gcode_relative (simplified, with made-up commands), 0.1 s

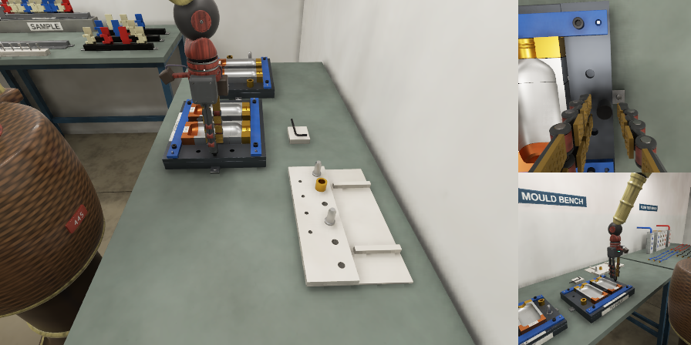R 462 218 84, -1 0 -100, 11 -99 0, 32. Camera 629 -334 481, -7 74 -67, 100 9 -1

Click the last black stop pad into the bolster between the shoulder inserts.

G91 G1 X0.0 Y0.0 Z0.0 A0.0 B0.0 C0.0 S0.0
